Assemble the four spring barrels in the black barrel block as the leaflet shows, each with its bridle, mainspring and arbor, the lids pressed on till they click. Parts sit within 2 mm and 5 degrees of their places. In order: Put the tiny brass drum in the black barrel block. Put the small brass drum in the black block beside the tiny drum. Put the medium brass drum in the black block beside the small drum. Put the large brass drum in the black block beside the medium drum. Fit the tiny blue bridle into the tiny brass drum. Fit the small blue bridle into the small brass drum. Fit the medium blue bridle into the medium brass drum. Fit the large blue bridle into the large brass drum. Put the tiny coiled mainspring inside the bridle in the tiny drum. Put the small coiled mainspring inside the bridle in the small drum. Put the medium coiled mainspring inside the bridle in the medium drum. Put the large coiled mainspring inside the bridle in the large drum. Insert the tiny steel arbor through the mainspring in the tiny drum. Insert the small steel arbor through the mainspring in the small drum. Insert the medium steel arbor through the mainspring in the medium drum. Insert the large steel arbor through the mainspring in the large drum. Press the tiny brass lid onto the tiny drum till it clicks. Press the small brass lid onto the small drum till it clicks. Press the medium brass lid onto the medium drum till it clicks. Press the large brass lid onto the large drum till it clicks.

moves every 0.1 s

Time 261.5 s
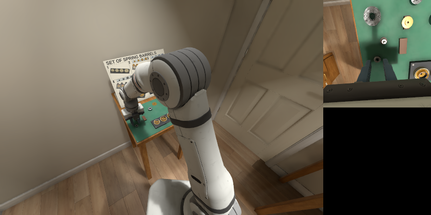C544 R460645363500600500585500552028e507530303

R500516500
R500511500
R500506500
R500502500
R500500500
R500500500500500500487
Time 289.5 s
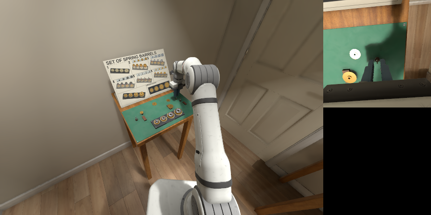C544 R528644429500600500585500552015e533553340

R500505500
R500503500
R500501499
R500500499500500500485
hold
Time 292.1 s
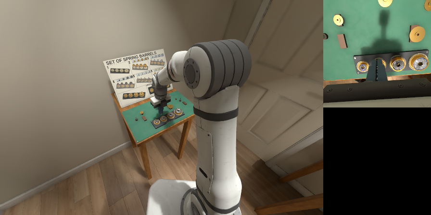C544 R497637377500600500585499552001e524526305

R481501469
R487502479
R492502486
R496501492
R498501496
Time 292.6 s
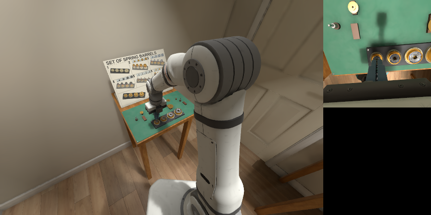C544 R492638369500600500585500552001e523524299

hold
hold
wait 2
R500501500
R500502500
R500504500
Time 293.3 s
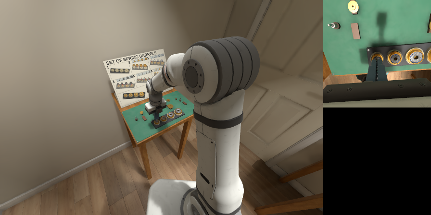C544 R492638369500600500585500552001e522524299

R500505500
R500506500
R500506500
R500506500
R500506500
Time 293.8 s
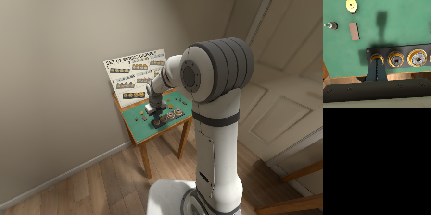C544 R492641369500600500585500552001e522525300

hold
hold
hold
R500500500500500500512
hold
hold
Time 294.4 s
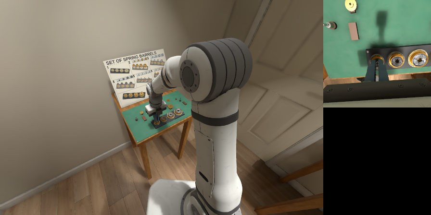C544 R492642369500600500585500552010e522525301

hold
hold
hold
R501492500
R504484501
R513479505500500500503
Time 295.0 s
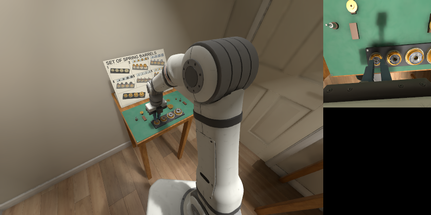C544 R493638369500600500585500552013e522524300

R524479510
R536481517
R545484520
R550489522
R551493523
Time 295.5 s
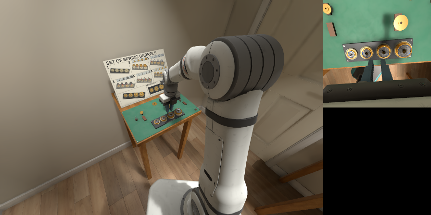C544 R514630378500600500585500552016e530523299

R551496522
R551498523
R551501523
R551503523
R551506522
